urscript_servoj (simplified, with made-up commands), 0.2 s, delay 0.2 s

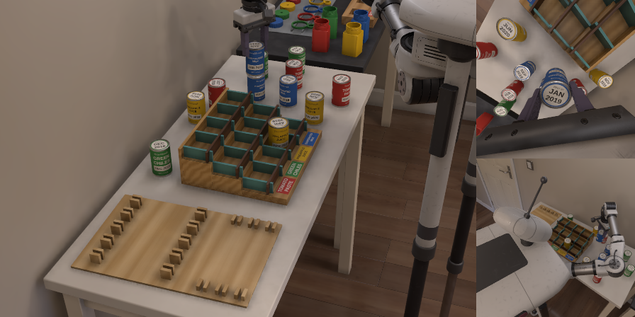R joints 48 107 -74 99 -71 102 -108, 723 39 210, 1 0 -100, 28 96 0, 53. Torso joints 594. Base. Camera -316 1442 1056, 51 -64 -57, -80 -60 -3
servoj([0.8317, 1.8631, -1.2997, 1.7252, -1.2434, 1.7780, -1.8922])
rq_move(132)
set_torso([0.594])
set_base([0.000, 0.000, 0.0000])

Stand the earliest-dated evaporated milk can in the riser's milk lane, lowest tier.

servoj([0.8792, 1.8869, -1.2339, 2.0145, -1.1413, 1.7210, -1.5568])
rq_move(155)
set_base([0.000, 0.000, 0.0001])
